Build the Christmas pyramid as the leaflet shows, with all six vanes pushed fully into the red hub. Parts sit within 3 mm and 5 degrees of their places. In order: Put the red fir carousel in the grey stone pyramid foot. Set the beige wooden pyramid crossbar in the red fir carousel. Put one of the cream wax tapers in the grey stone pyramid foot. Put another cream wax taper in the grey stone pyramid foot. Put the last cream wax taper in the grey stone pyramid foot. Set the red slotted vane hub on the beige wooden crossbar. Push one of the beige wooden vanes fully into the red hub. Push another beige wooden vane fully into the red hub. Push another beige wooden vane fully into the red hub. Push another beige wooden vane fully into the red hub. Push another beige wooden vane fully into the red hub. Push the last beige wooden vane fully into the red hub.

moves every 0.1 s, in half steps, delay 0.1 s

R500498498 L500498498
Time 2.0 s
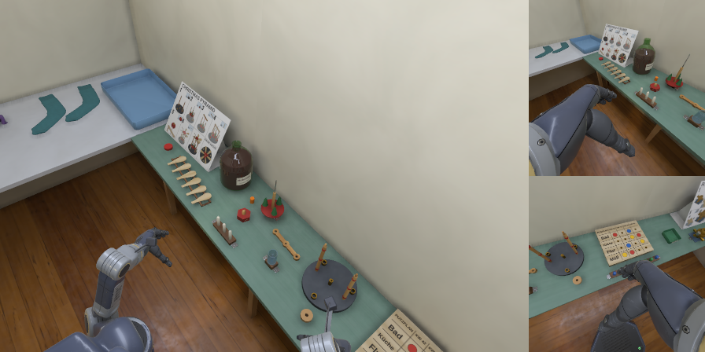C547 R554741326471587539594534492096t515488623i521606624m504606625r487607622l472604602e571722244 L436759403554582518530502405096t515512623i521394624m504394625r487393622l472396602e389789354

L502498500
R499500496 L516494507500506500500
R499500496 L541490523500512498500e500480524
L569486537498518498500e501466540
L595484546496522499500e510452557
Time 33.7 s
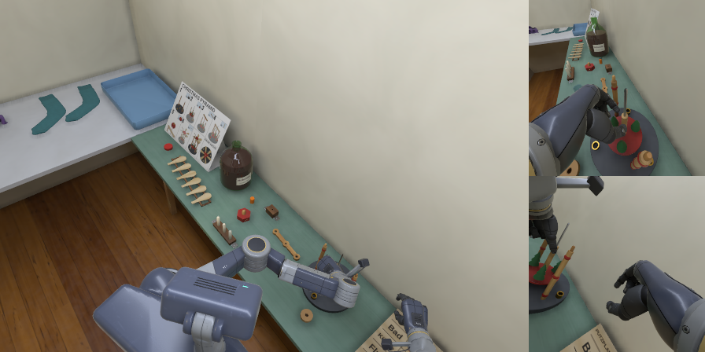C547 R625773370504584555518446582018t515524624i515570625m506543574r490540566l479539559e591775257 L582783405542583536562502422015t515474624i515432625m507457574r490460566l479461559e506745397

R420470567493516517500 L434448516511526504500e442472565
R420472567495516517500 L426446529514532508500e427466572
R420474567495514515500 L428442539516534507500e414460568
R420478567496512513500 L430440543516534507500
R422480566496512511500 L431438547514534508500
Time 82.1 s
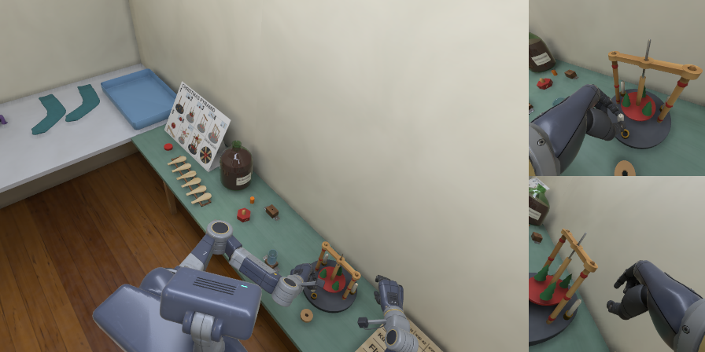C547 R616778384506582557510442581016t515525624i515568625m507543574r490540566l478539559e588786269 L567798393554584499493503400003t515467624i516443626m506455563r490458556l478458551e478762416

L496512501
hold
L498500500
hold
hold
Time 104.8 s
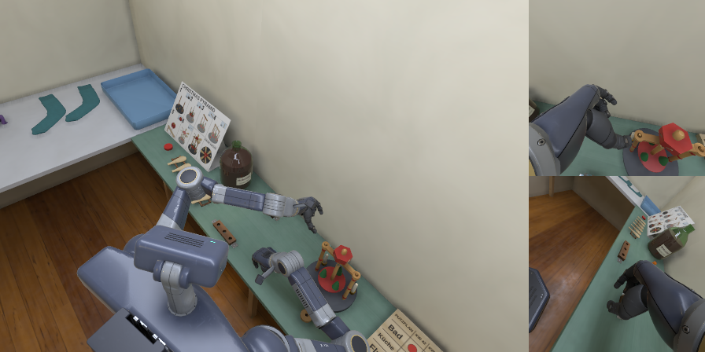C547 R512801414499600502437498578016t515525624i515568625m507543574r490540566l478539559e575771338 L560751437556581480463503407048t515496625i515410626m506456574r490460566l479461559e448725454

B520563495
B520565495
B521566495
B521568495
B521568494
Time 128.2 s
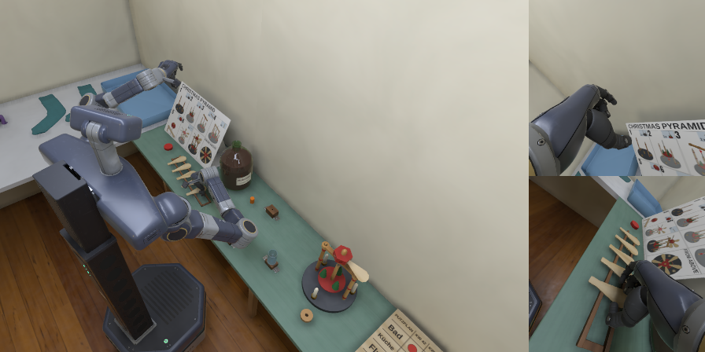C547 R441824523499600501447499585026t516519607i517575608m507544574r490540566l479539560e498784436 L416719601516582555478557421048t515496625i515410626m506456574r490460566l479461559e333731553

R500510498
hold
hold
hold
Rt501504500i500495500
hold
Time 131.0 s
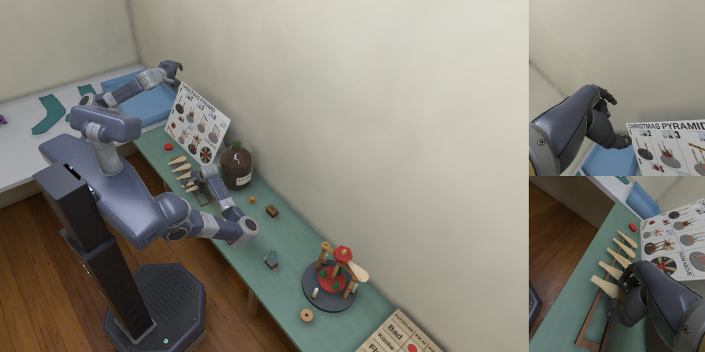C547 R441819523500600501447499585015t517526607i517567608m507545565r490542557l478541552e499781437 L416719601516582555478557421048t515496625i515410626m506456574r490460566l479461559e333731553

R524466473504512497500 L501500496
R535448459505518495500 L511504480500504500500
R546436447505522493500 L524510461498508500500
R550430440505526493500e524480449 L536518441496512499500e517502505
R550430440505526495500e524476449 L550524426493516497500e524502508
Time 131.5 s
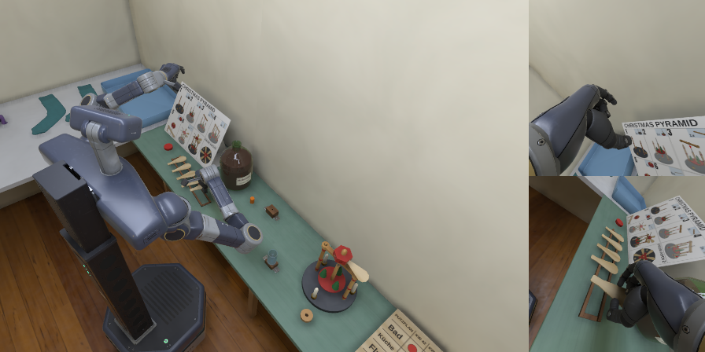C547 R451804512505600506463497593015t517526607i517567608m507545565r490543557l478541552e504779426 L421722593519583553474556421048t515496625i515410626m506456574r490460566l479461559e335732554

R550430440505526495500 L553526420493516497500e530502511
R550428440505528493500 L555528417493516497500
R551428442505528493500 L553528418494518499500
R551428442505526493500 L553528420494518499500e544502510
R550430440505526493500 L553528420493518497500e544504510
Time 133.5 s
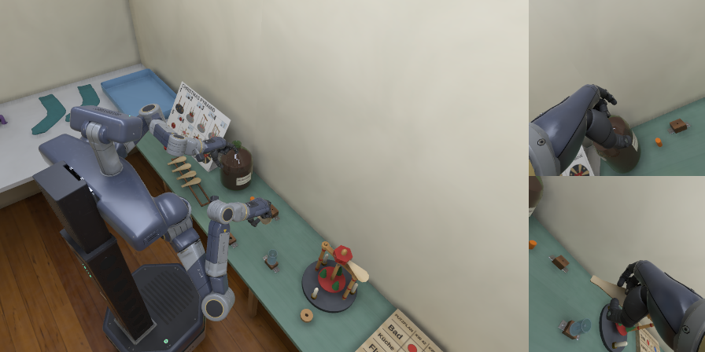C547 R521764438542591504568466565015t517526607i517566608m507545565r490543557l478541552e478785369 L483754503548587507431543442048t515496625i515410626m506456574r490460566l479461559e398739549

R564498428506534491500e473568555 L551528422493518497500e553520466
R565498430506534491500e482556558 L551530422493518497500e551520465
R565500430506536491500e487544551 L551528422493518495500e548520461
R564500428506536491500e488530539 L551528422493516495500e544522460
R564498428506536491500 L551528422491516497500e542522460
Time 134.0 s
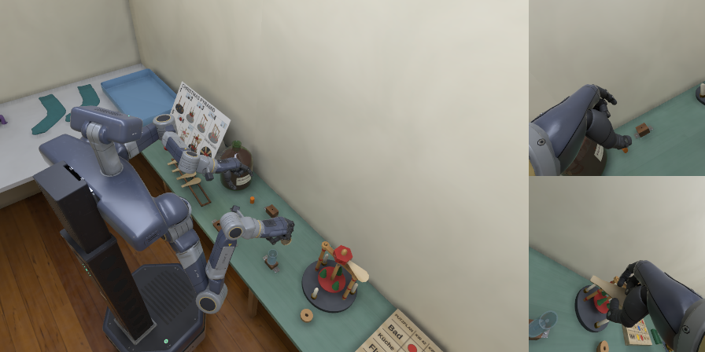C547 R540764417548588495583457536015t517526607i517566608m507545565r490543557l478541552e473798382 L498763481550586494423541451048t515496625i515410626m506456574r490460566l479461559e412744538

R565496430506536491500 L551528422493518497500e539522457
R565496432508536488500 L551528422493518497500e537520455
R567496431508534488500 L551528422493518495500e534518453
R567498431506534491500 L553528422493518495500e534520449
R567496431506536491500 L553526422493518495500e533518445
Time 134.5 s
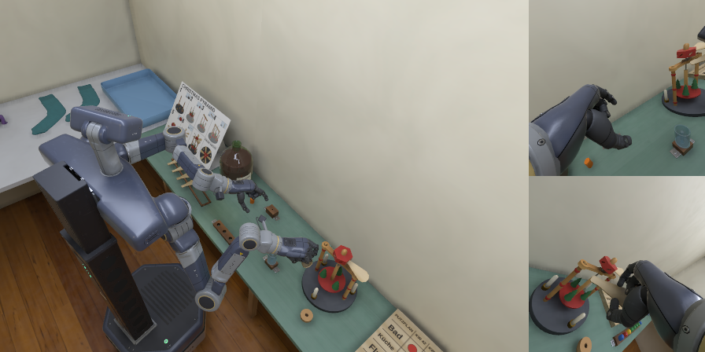C547 R558764397551585484586449504015t517526607i517566608m507545565r490543557l478541552e473799383 L513771458550584480417540463048t515496625i515410626m506456574r490460566l479461559e423749525

R567496431508536488500 L550526424493518497500e529516446
R566496434508534488500 L545524433493516497500e526514449
R561498453506530491500 L534516451493510497500
R555502476505524491500 L519510470495506497500
R535506504503514493500 L508502486
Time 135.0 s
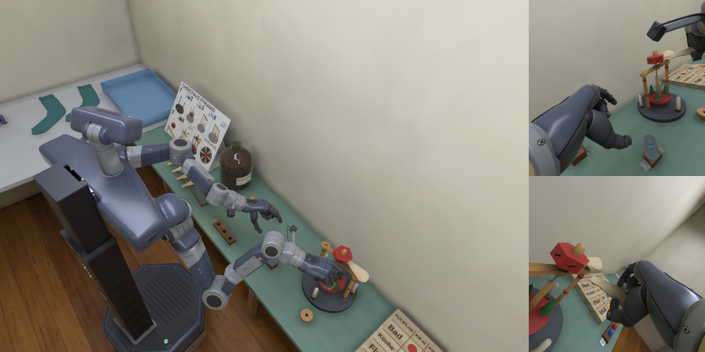C547 R576765381551582474579444476015t517526607i517566608m507545565r490543557l478541552e480796384 L524777442548582470413540471048t515496625i515410626m506456574r490460566l479461559e429753513

R516506522
R503502518
R499498506
hold
hold
hold
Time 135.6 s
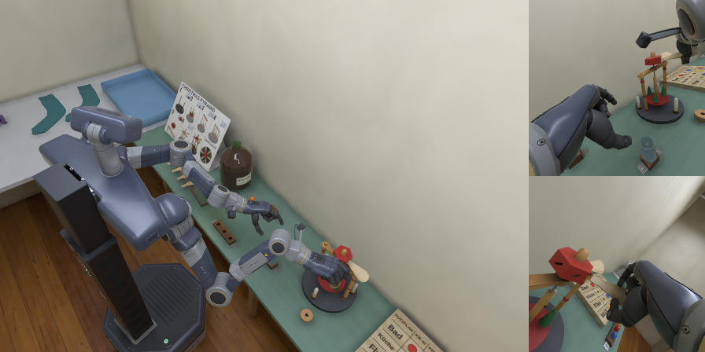C547 R579766384551582474578443474015t517526607i517566608m507545565r490543557l478541552e481796386 L525777441549582469413541471048t515496625i515410626m506456574r490460566l479461559e429753512

hold
R496496501 L494498503
R494496503
L496498503
hold
hold
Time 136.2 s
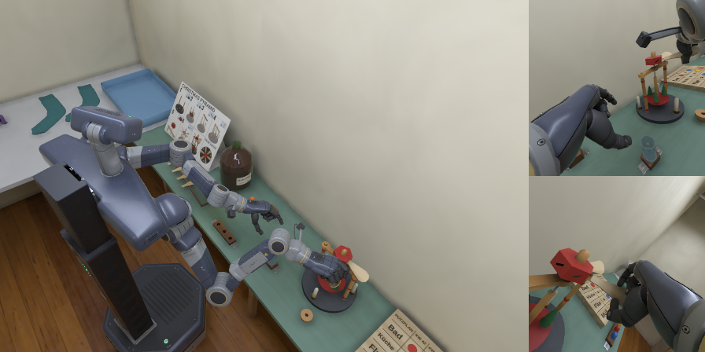C547 R578766385551582474578443474015t517526607i517566608m507545565r490543557l478541552e481796386 L525777442549582469413541471048t515496625i515410626m506456574r490460566l479461559e428753513

R499500504504498499500
R501500508508496499500
R502500512
R502500512
R502500514
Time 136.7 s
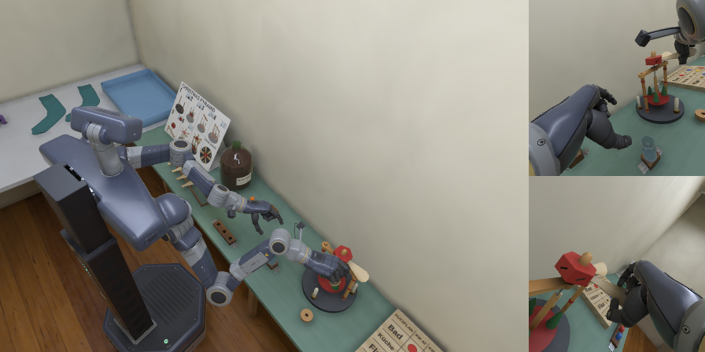C547 R579767387552582478578443474015t517526607i517566608m507545565r490543557l478541552e481796387 L525777442549582469413541471048t515496625i515410626m506456574r490460566l479461559e428753513

R502498514
R502498514
R502500512
hold
R498498502
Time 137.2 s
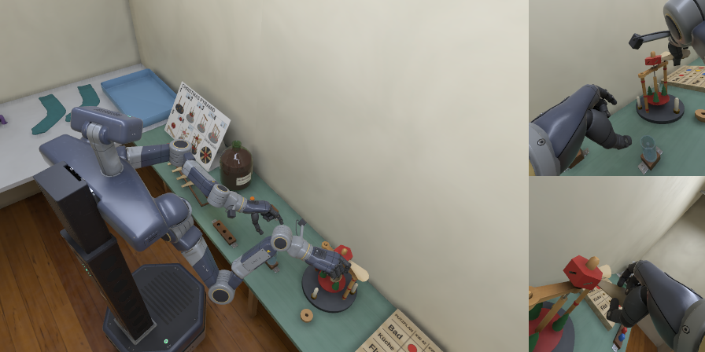C547 R581767390552582478578444474015t517526607i517566608m507545565r490543557l478541552e482796388 L525777442549582469413541471048t515496625i515410626m506456574r490460566l479461559e428753513

hold
hold
R502498498500492500500
R506498497500482500500
R511498494500474500500
R517498493500468500500
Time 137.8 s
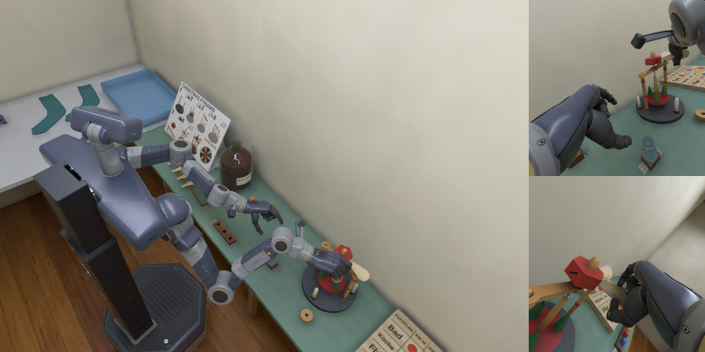C547 R582767390554583482580444481015t517526607i517566608m507545565r490543557l478541552e481795386 L525777442549582469413541471048t515496625i515410626m506456574r490460566l479461559e428753513

R519498495500466500500e494484467
R518496497500464500500 L496500501
R518498497500464500500
R518498499502464500500
R518498501502464500500
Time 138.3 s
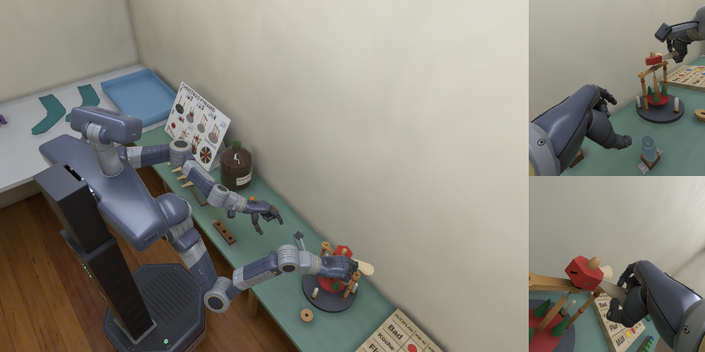C547 R588767389556583500583444508015t517526607i517566608m507545565r490543557l478541552e481790378 L524777442549582469413541471048t515496625i515410626m506456574r490460566l479461559e428753513

R519498503500464498500
R519496503500464498500
R519496505502464500500
R517496507502464500500
R518498509500464498500
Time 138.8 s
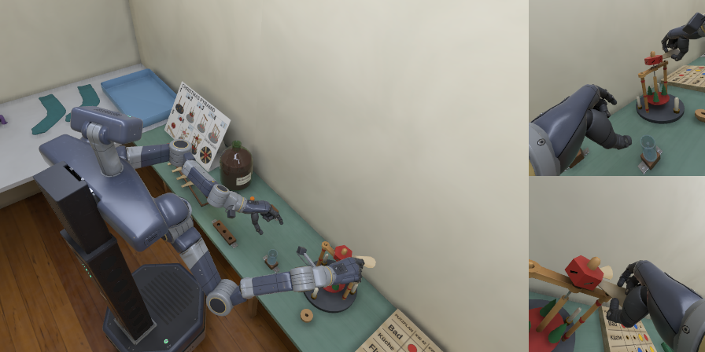C547 R594767391552583520575444535015t517526607i517566608m507545565r490543557l478541552e486782374 L524777442549582469413541471048t515496625i515410626m506456574r490460566l479461559e428753513

R516498509500466498500
R514496510500468500500
R509496506500476500500
R505496505500486498500
hold
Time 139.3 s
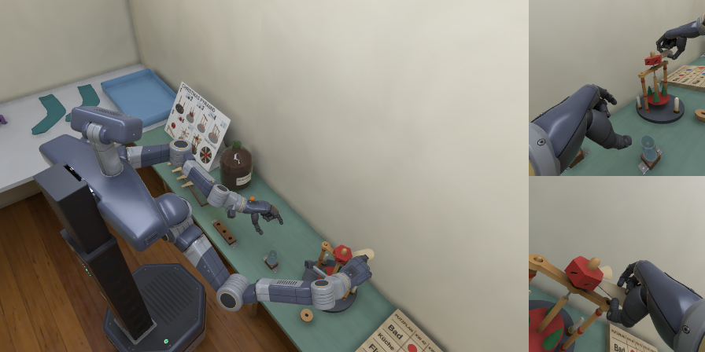C547 R599767394545583534562444555015t517526607i517566608m507545565r490543557l478541552e494773374 L525777442549582469413541471048t515496625i515410626m506456574r490460566l479461559e428753513

R496498501500498500500
hold
hold
Rt500501500i501496498 L485494517500498500500
Rt500501500i500499500 L470490538500494500500
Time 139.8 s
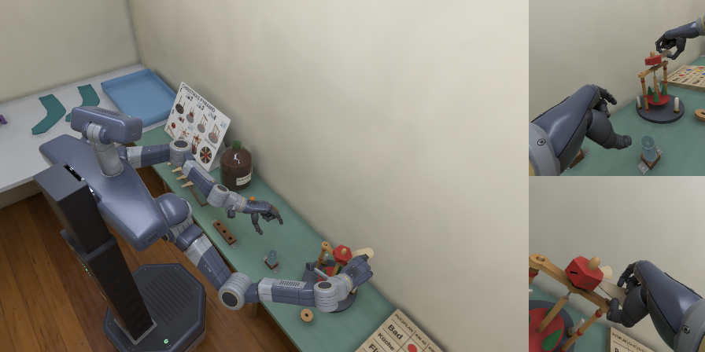C547 R599767394545583534561444556015t517526607i517566608m507545565r490543557l478541552e494772374 L524777442549582469413541471048t515496625i515410626m506456574r490460566l479461559e428753514

Rt500499500i500501500 L456484561500490500500e474494551
Rt500498499i500503500 L444482577500486500500e466494561
Rt500496501i500504500 L440480584500484500500e458496564
R496494499t499495500i499505500 L438480584500484502500
R488480492t499495500i499506500m500499504r500498503l500498502e496490489 L438480584502486502500
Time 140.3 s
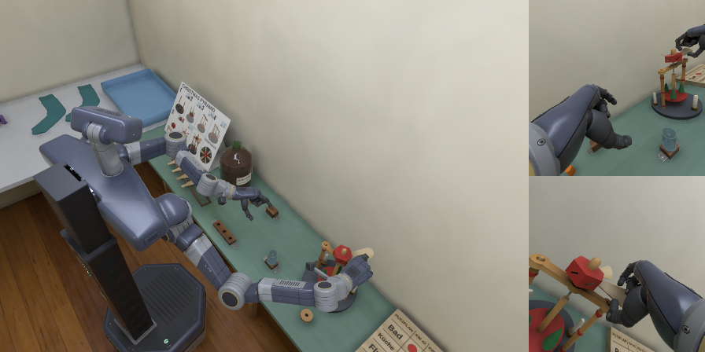C547 R598767394545583534561444556020t517523607i518570608m507545565r490543557l478541552e494772374 L511773462552582475418541461048t515496625i515410626m506456574r490460566l479461559e417753531

R481464487m500500506r500498504l500499504 L438480584500486500500
R479440494m500500506r500497504 L438478584500484500500e444496552
R473428509500498500500m500500505r500498503l500500503 L438480584500484500500e440492551
R455446534496492501500r500499503 L440480586500484502500e437492548
R433478560494486501500m500499502l500500502 L440478586500484502500e433494544
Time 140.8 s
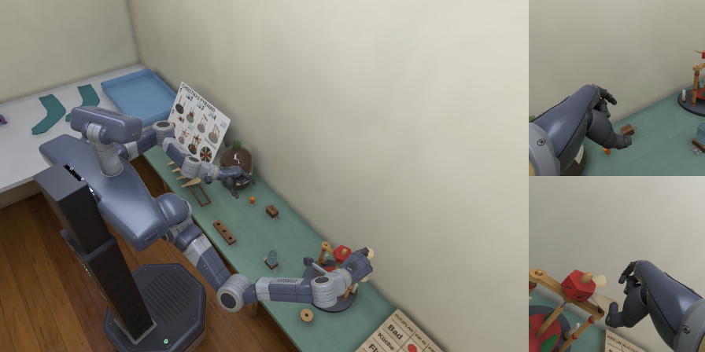C547 R593754394544583534560444557026t516519607i517575608m507544572r490539562l478540557e493769370 L495768485555582483424541449048t515496625i515410626m506456574r490460566l479461559e401753546

R423496572492482501500 L438480586500484500500e428496539
R421498573492482501500m500500501r500501502 L438480584500484500500e425494535
R421498573494482503500l501500501 L440480584500484500500e420496532
R421500573494482503500 L440480584502486502500e417496527
R422500575492482501500l501499501 L440480584500486502500e414498521
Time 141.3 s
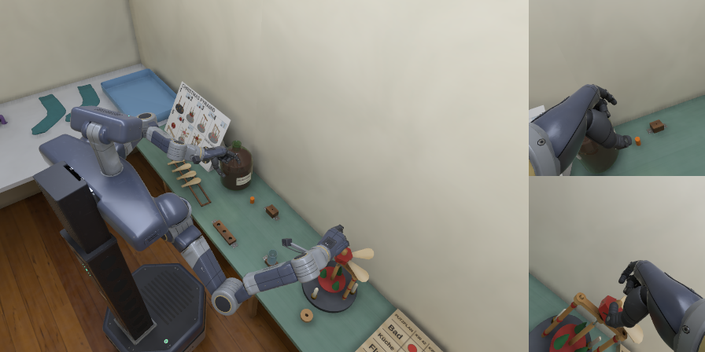C547 R573753414538586535551449569026t516519607i517575608m507544574r490540565l478540559e488777371 L478762509557582491433541438048t515496625i515410626m506456574r490460566l479461559e378752555

R422498575492484501500r500500501 L440480584500484500500e413498515
R422498575494484503500 L438480584500484500500e414498507
R424498574494482503500 L438480584500484500500e413498501
R424498574492482501500 L440478584500484500500e412498497
R421498573492482501500 L440478584502484500500e413500493
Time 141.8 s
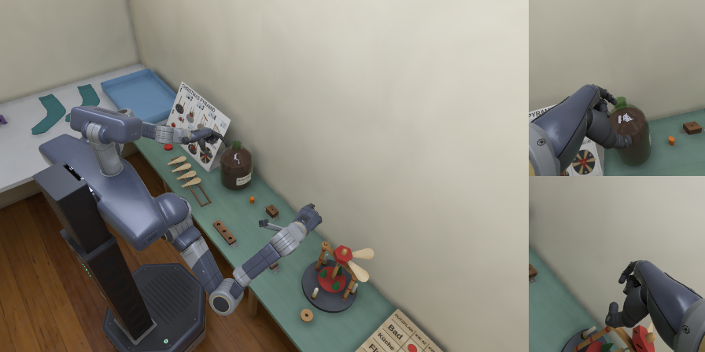C547 R551753435531589534540455580026t516519607i517575608m507544574r490540566l479539559e488780373 L462757533557582500442540429048t515496625i515410626m506456574r490460566l479461559e354751557

R421498573492482503500 L440480584502484500500e420502486
R424498574494482503500 L440480584500484500500e424502483
R423498572494484501500 L440480584500484500500e429500480
R423498572492484501500 L440480584500486500500e437502477
R424498574492482501500 L440478584500484500500e441500476
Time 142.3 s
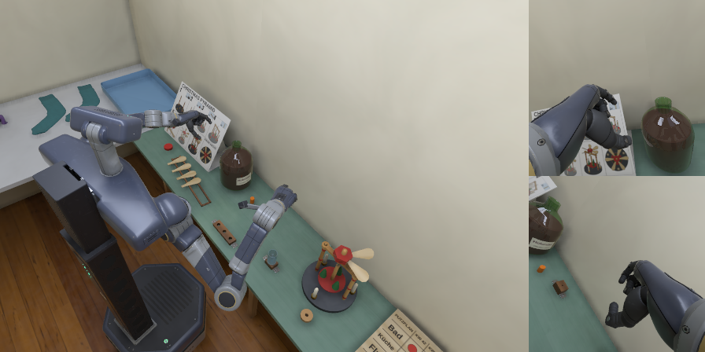C547 R530753455525592532527462588026t516519607i517575608m507544574r490540566l479539560e493778377 L446751557557582509454541421048t515496625i515410626m506456574r490460566l479461559e333752552

R424498574494482503500 L440480584500484500500e451500476
R423498572494484503500 L442480583500484500500e458498479
R423500572494484501500 L440482584500484500500e464498480
R423500572494482501500 L440478584502484500500e468496481
R423498572492482501500 L441478581502484500500e473496484
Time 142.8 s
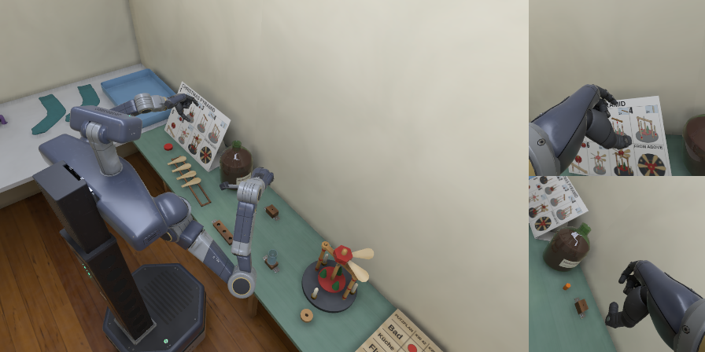C547 R509753476518594529513469594026t516519607i517575608m507544574r490540566l479539560e503770388 L429746581555582517466540415048t515496625i515410626m506456574r490460566l479461559e321751546

R423498572492484501500 L443480579500486500500e482494489
R423498572494484501500 L446482574500486500500e484494491
R423498572494484503500 L459486556500488500500
R423500572494482503500 L475490533
R425502572494482501500e518460588 L488494512502496500500
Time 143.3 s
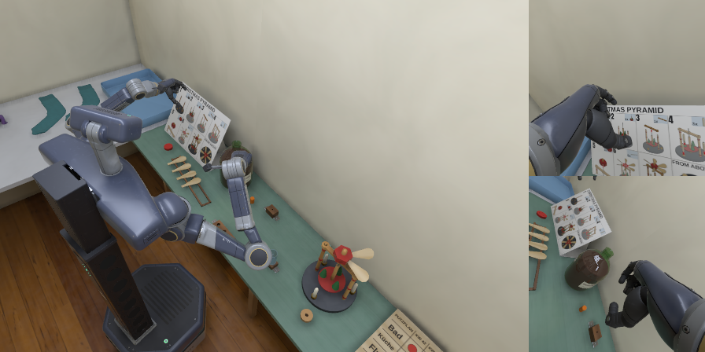C547 R488753497512596524498476597026t516519607i517575608m507544574r490540566l479539560e513758410 L416742600552582523476540412048t515496625i515410626m506456574r490460566l479461559e317750544

R425506572494484501500e510462590 L496498501
R425512570494484501500e500472591
R425518570494484501500e490482593
R427526570494484503500e484492584
R429534567494484503500
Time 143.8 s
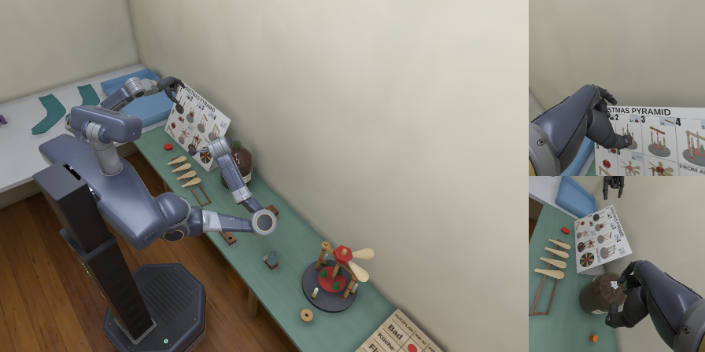C547 R467757517508598519483483597026t516519607i517575608m507544574r490540566l479539560e512751435 L415741601552582524477541412048t515496625i515410626m506456574r490460566l479461559e317750544

R432542565496486501500
R434548562496486501500
R435554560494486503500e468514562
R437558560494486503500
R439560559496486501500
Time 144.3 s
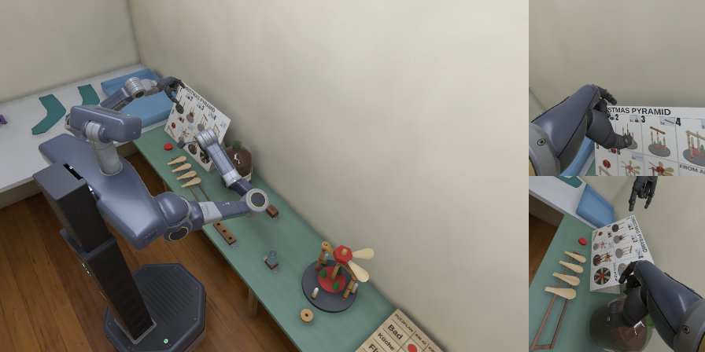C547 R448770535504599513469489595026t516519607i517575608m507544574r490540566l479539560e504753454 L415742601552582524477541412048t515496625i515410626m506456574r490460566l479461559e317750544

R441562557496486501500
R441562557496486503500
R441560557496486503500e452516549
R441560557496488501500e447514548
R441560559496488501500e440514549
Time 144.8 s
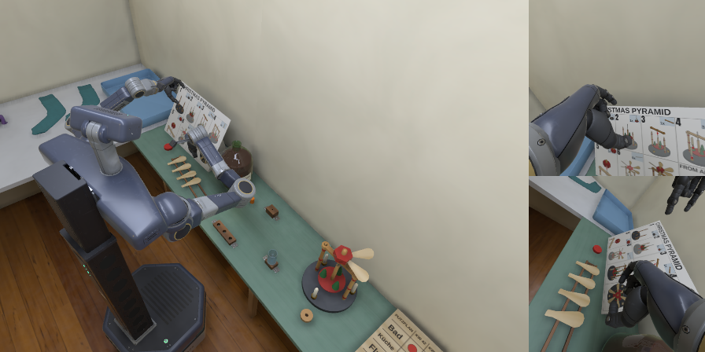C547 R430787552502600508457494590026t516519607i517575608m507544574r490540566l479539560e490758469 L415741601552582524477541412048t515496625i515410626m506456574r490460566l479461559e317750544

R439562559496486503500e433514548
R439562559496486503500e427514545
R441562559496488503500e419512545
R445560554496488503500e415510539
R462560537498492502500e432514526
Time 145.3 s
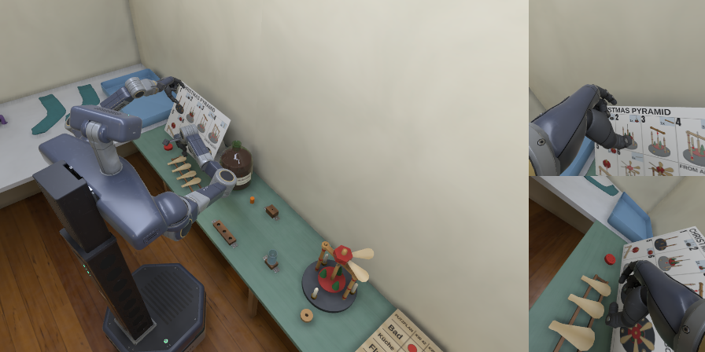C547 R413804568500600502446498584026t516519607i517575608m507544574r490540566l479539560e468760482 L415742601552582524477541412048t515496625i515410626m506456574r490460566l479461559e317750544

R479560522500496500500
R494550509
R500536500
R502516498
R502504498
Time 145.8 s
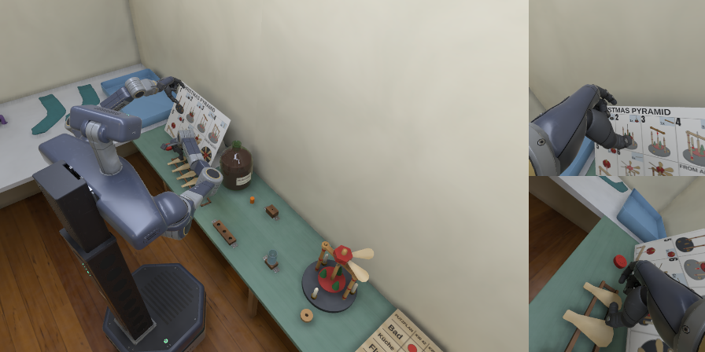C547 R409817573500600501443499582026t516519607i517575608m507544574r490540566l479539560e461764483 L415741601552582524477541412048t515496625i515410626m506456574r490460566l479461559e317750544

hold
hold
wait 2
R501498494 L503498495
R503500493 L503498493
L503498493
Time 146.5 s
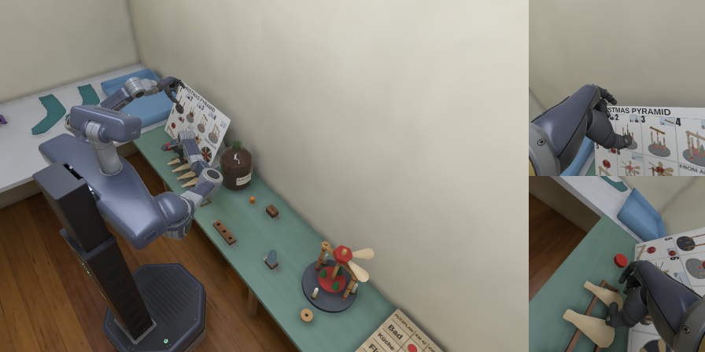C547 R409818573500600501443499582026t516519607i517575608m507544574r490540566l479539559e462765483 L415742601552582524477541412048t515496625i515410626m506456574r490460566l479461559e317750544

R501498496
hold
hold
R499510494
R499522494500498500500
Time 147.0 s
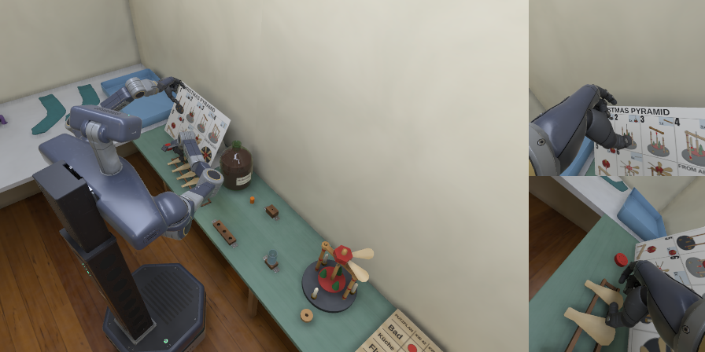C547 R409819572500600501444499583026t516519607i517575608m507544574r490540566l479539559e462765483 L416741601552582524477541412048t515496625i515410626m506456574r490460566l479461559e317750544

R499526494
R499522494
R499520496
R500516498
hold
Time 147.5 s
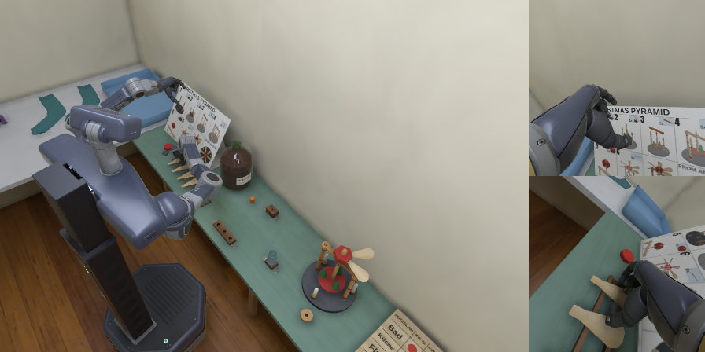C547 R409825572500600501443499582026t516519607i517575608m507544574r490540566l479539560e460768482 L416741601552582524477541412048t515496625i515410626m506456574r490460566l479461559e317750544

R501502496
hold
hold
Rt501504500i500496500
Rt501505500i501495500
Ri501495500
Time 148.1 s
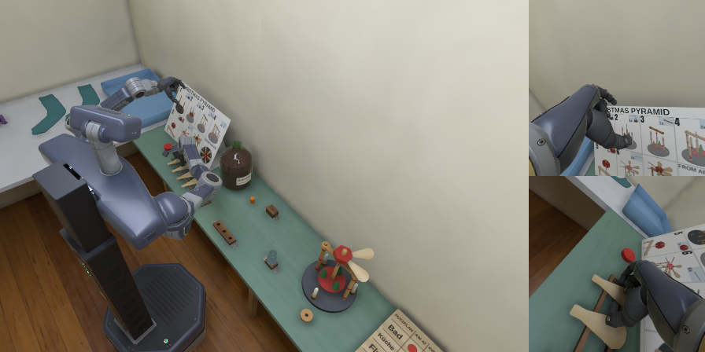C547 R409826572500600501443499582022t517521607i517572608m507544574r490540566l479539559e461768482 L416741601552582524477541412048t515496625i515410626m506456574r490460566l479461559e317750544

Ri500495500
Ri500495500
Rt500503500i500495500
Rt500503500i500495500
Rt500500499i500499500
Rt500502498i500497498m500500499r500501498l500500499
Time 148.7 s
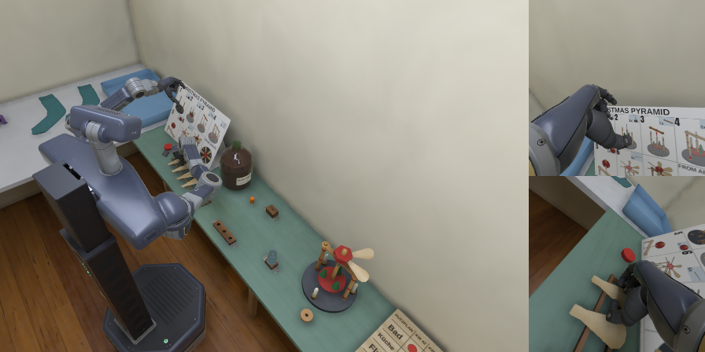C547 R409826572500600501443499582016t517524607i517566608m507544574r490540566l479539559e461768482 L416741601552582524477541412048t515496625i515410626m506456574r490460566l479461559e317750544

Rt500503499i501496498m500500497r500500497l500500497
Rt501504499
Ri501495498m500500497r500500497
R500496498t500503499m500500497r500500497l501501498
R500488498m500500497r500500497l501501498
